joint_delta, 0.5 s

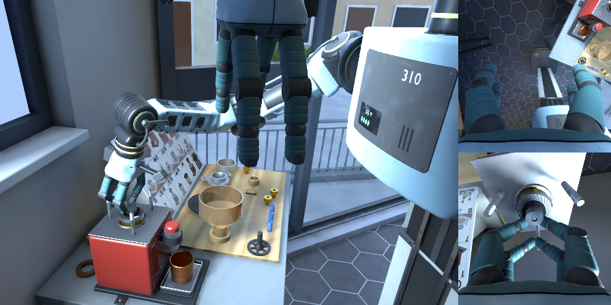R joints 48 28 -45 85 -144 98 152, 581 -214 195, 24 -12 -96, 47 88 0, 13, tips 17 -15 129, 19 14 130, -19 6 126, -19 -5 126. L joints 142 43 -109 107 -49 97 -29, 385 151 506, 0 0 -100, 0 -100 0, 112, tips 19 66 131, 19 -66 131, -19 -66 131, -19 66 131. Torso joints 785. Base. Camera 459 435 605, -17 -89 -42, -99 17 3

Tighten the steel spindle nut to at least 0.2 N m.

R499499499501505505499510t500495500i500505500m500505500r500495501 L498498499496499500498500 B500500500
